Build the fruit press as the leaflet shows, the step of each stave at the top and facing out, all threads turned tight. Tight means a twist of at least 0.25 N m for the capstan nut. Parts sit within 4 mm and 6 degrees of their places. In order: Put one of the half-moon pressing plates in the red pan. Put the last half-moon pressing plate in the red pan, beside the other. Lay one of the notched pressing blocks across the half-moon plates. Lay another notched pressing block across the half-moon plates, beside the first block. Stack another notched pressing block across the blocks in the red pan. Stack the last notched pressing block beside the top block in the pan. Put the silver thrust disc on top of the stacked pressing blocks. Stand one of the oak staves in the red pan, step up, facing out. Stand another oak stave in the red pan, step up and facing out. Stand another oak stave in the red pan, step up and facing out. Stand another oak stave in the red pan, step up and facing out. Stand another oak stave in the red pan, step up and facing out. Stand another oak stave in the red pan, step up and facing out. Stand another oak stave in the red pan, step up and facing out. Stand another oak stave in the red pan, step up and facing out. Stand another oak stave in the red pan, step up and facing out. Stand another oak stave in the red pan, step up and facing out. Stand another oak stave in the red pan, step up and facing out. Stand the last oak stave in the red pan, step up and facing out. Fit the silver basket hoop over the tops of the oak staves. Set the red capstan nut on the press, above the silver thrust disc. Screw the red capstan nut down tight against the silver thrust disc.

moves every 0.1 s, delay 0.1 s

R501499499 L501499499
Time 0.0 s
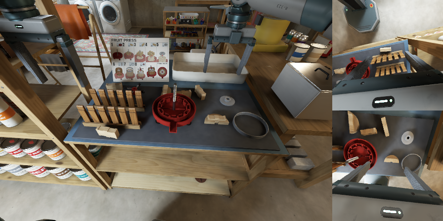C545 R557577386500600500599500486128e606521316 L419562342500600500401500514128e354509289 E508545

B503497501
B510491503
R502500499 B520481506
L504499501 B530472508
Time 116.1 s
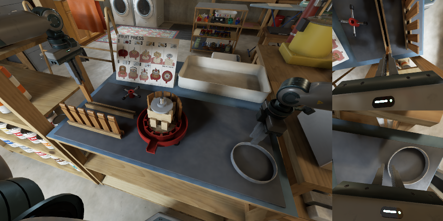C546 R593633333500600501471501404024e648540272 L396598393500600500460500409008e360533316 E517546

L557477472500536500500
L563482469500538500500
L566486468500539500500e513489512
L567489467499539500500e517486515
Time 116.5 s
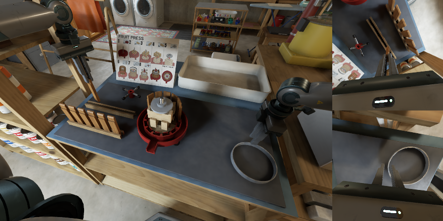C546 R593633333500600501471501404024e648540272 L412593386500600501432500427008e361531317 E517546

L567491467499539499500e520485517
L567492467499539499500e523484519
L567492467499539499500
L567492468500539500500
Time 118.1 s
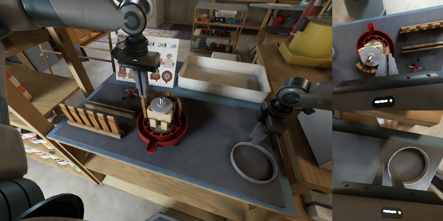C546 R593633333500600501471501404024e648540272 L476591357500600500405500530008e394516339 E517546

hold
L499501499
L499503500500499500500
L498505500
L499506500
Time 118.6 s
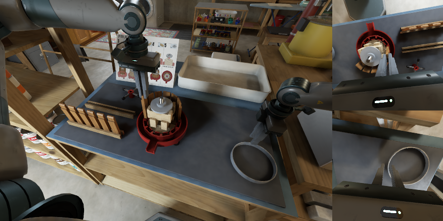C546 R593633333500600501471501404024e648540272 L476591358500600500405500530008e394516339 E517546

L499507500
L500507499
L500507499
L500507499
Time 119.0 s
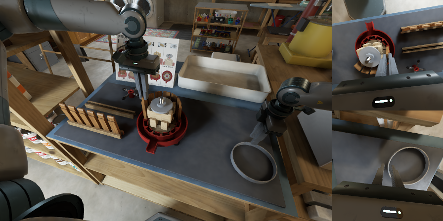C546 R593633333500600501471501404024e648540272 L476594358500600500404500529008e393517340 E517546

L500507499
L499507499
L499507499
L499507499
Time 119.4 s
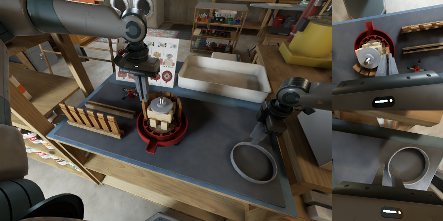C546 R593633333500600501471501404024e648540272 L476596358500600500404500529008e393519340 E517546

L500507499
L500506499
L500504499
hold
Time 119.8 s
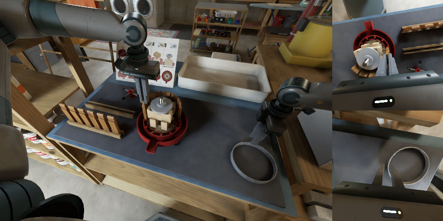C546 R593633333500600501471501404024e648540272 L476598358500600500404500529008e394520340 E517546

hold
L500500499500500500510
L500500499500500500508
hold
L499490499500501500500
